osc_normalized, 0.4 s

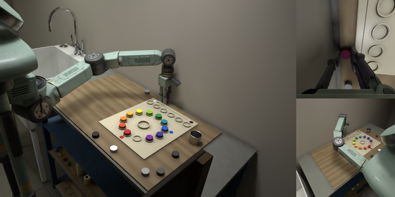R 855 -179 37, 10 0 -99, -99 0 -10, 28. Base. Camera -28 -850 678, 64 58 -51, 71 -70 9

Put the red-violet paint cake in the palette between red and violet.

[-0.196, -0.081, 0.261, -0.003, 0.032, 0.000, 0.69, 0.000, 0.000, 0.000]
